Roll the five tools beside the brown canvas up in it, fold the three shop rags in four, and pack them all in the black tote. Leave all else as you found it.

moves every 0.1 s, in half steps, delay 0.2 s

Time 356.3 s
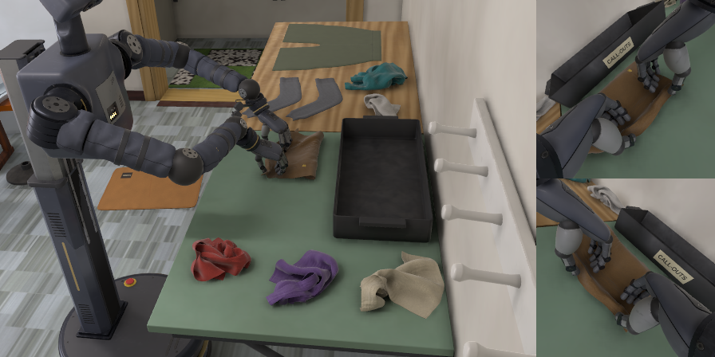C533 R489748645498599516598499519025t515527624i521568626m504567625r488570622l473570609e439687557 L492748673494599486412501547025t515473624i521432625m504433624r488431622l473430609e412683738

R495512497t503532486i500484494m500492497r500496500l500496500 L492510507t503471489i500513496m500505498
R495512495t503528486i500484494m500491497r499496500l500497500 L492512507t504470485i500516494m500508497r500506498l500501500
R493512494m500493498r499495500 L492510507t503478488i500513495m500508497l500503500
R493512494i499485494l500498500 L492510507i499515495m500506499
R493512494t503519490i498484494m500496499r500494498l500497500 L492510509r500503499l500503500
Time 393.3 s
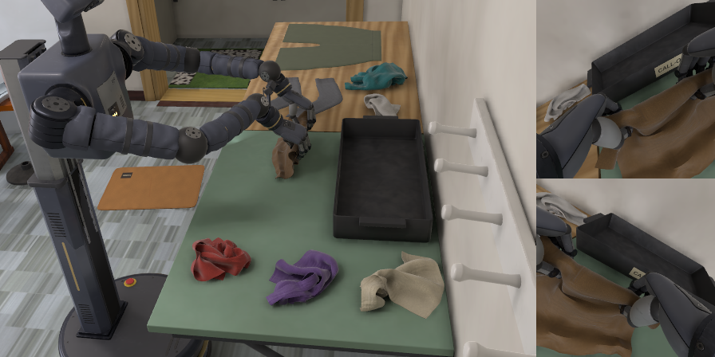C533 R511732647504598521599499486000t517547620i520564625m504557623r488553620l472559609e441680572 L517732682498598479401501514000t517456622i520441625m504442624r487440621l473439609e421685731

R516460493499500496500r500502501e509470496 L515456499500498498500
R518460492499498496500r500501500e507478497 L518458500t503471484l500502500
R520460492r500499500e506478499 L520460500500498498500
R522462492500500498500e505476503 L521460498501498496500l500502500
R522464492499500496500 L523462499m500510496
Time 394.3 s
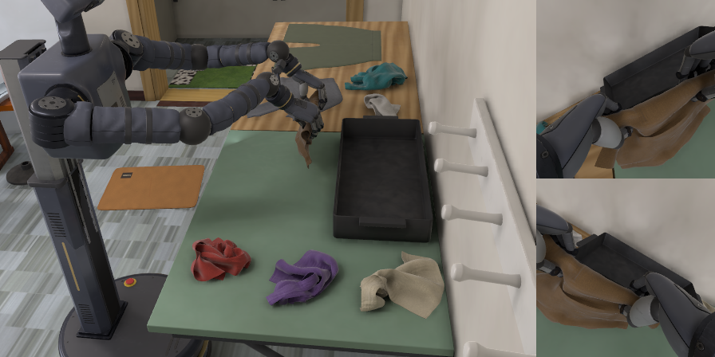C533 R522713645509598520599494489000t518547620i520564625m504556623r487555621l472559609e444666573 L528713680503597478401506512000t517456622i520441625m504443625r487440621l472443609e431682727

R507490495498500498500 Lt502471483
Rr500499500 Lm501510495
R499496496
hold
Rr500501500
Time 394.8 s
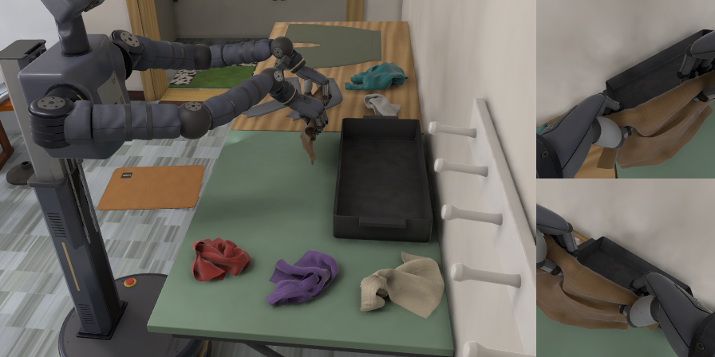C533 R525711645509598520599493489000t518547620i520564625m504556623r488553620l472559609e444664574 L530711680504598478401506511000t518455622i526443625m504443625r487442620l472444608e432682725

hold
hold
Rr500499500
Rr500498499
hold
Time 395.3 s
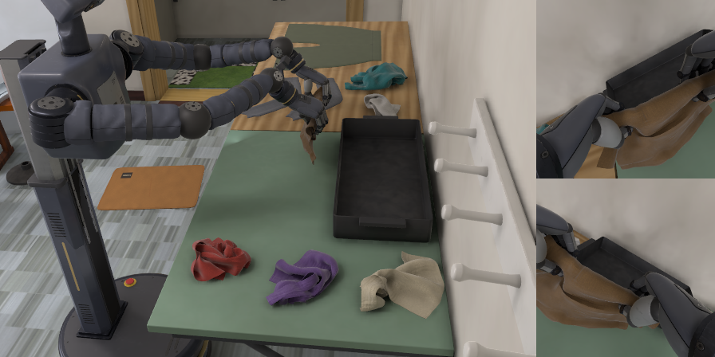C533 R525711645509598520599493489000t519547620i520564625m504556623r488554620l472559609e444664574 L530711680504598478401506511000t518455621i526443625m505443625r488442620l472444608e432682725

Rr501500500
hold
Rr500499500
L500492502
hold
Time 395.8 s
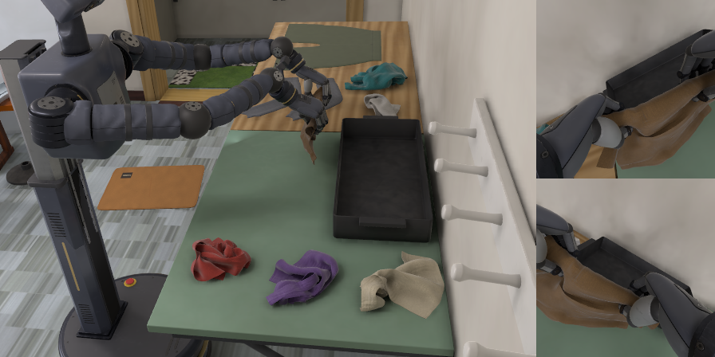C533 R525711645509598520599493489000t519547620i520564625m504556623r488553620l472559609e444664574 L530711680504598478401506511000t518455621i526443625m505443625r488442620l472444608e432682725

Rr500501500 L498494502r500501500
hold
hold
Rr500498499 Lr501502500
hold
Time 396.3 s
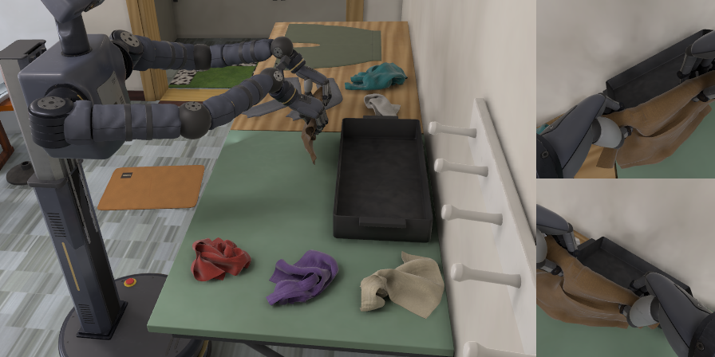C533 R525711645509598520599493489000t519546620i520564625m504556623r488553620l472559609e444664574 L531711680504598478401506511000t517455621i526443625m505443625r487442620l472444608e432682725

hold
Rr500499500 Lr500502499
hold
hold
Rr500501500
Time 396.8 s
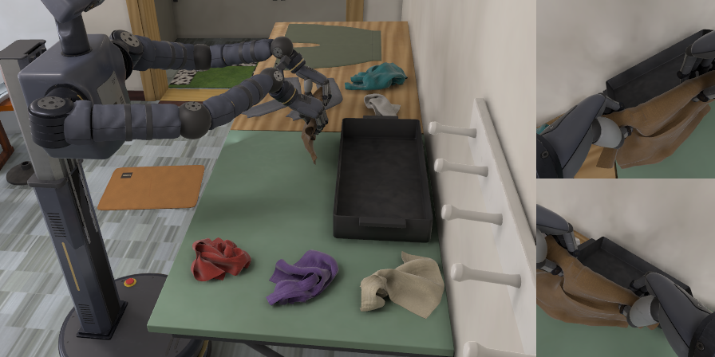C533 R525711645509598520599493489000t518546620i520564625m504556623r488553620l472559609e444664574 L530711680504598478401506511000t517455621i526443625m505443625r488443620l472444608e432682725

hold
Rr500499500
hold
hold
R499508496502502500500r500501500 L498504502500500500500
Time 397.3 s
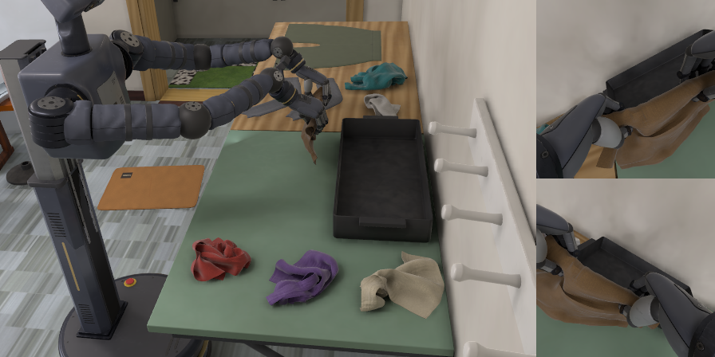C533 R525711645509598520599493489000t518547620i520564625m504556623r488553620l472559609e444664574 L530711680504598478401506511000t517455621i526443625m505443625r488443620l472444608e432682725

R499518496502502502500 L498514502
R499526496501502504500 L497524504502502502500
R499530496501502504500r500498499 L497526504501502504500
R497532495501502504500 L493526503501502506500
R491528496501502506500 L489524504501502506500
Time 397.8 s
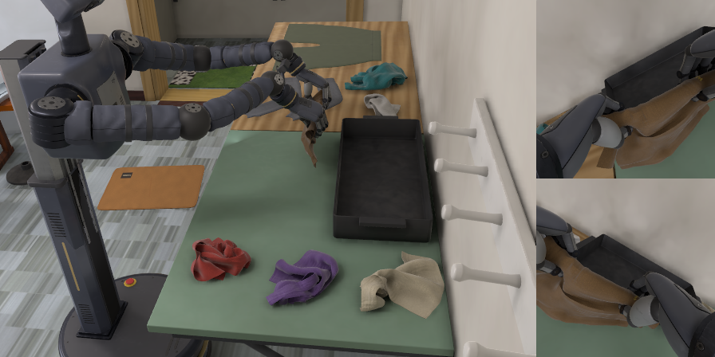C533 R525714645508598520599495488000t518546620i520564625m504556623r488554620l472559609e444666575 L530715680503598479401505512000t517455621i526443625m505443625r488443620l472444608e432683725

R482526498500502508500 L481522504500500508500
R474524499502502509500 L472520506500500508500
R469520500502500509500 L468518508502500509500
R469518500500500508500 L468516508502500509500
R469516500500502508500 L468514508500500508500
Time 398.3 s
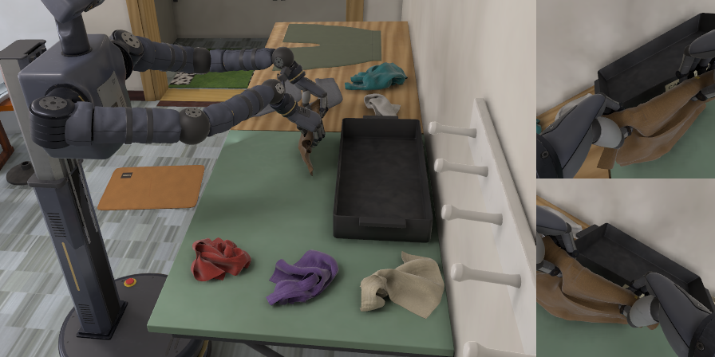C533 R521723645502598522599501487000t518546620i520564625m504556623r487553620l472559609e443670576 L527723681496598480401499513000t517455621i526443625m505443625r488444620l472444608e431685725

R467516499500502508500 L468512506500500508500
R467514499502500509500e502506482 L466510507500500508500
R467514499502500509500 L464510507500500508500
R467512499501502506500 L464510507501500506500
R465512501501502506500 L466510507501500506500
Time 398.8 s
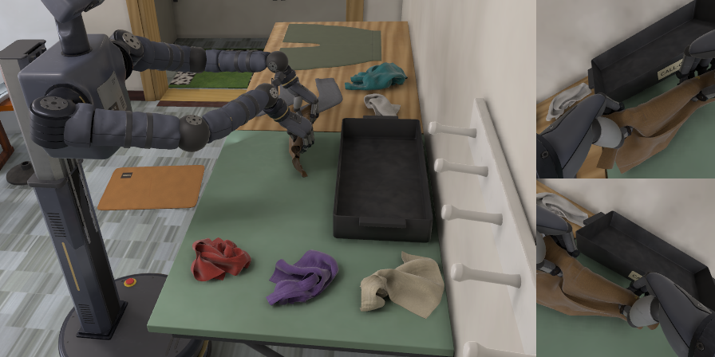C533 R513728647494597522599509487000t518547620i520564625m504556623r487553620l472559609e443673573 L518728682489597481401491513000t517455621i526443625m505443625r488443620l472444608e427685728

R465512501 L466508507501500506500
R467514499501500504500 L466510507
R467514499 L466510507500500502500
R465512501499502504500 L464508507499500504500
R465512501 L463508509
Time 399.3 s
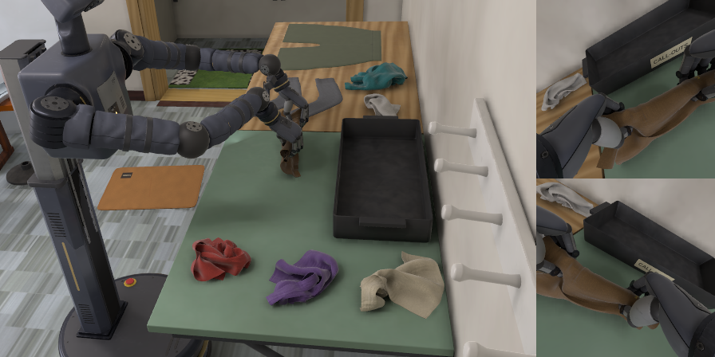C533 R503732648489597523598515488000t518546620i520564625m504556623r487553620l472559609e442677569 L508732683484597482402486512000t517455621i526443625m505443625r488443620l472444608e420683733

R467514499500500502500 L466510507500500502500
R467516499500500500500e499508487 L466512507e477482520
R465514501 L466510507500500498500
R465514501501502496500 L466510507499500496500
R465516501499500494500 L466512507499502496500
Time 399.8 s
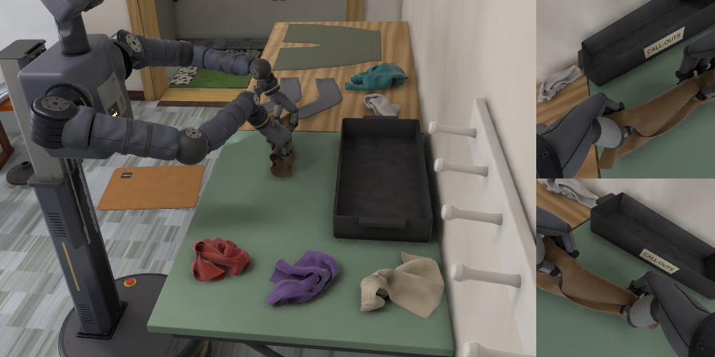C533 R495736649487596523598516487000t518546620i520564625m504556623r487553620l472559609e441679568 L500736685482597482402484512000t517455621i526443625m505443625r488443620l472444608e415681737

R469516500499500494500 L468512508499500496500
R474514499499502496500 L472510506499500494500
R478510499499502496500 L476508505
R484508499 L483504505498500498500
R491504496 L489500504
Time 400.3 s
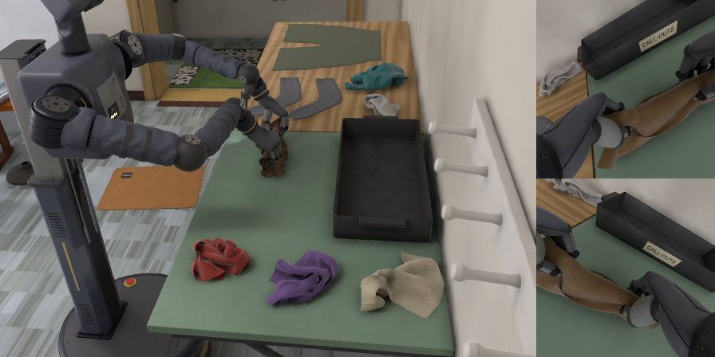C533 R487740651491597523599512487000t518546620i520564625m504556623r488553620l472559609e440683566 L492740686486597481401489513000t517455621i526443625m505443625r488443620l472444608e408676742

hold
hold
hold
R495504497 L493500503
R488508498 L489504504
R484512497 L483510505
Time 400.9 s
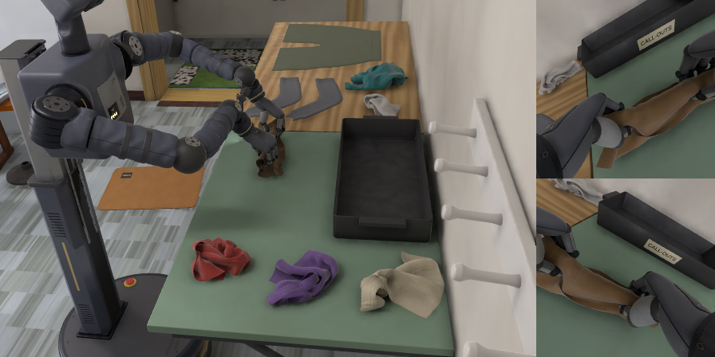C533 R485741651493597523599510487000t518546620i520564625m504556623r488553620l472559609e440684565 L490741686487597481401490513000t517455621i526443625m505443625r488444620l472444608e406675743

R484514497498500500500 L480514506r500501500
R486516497e490522500 L482520506t502475486i494516493m499509496
R490516498e487528501 L486524507t501480490i494513494m499508497
R495518497 L491524506500500502500t502482492i496512495m500506498
R499518496 L494522507t503480491i499513495
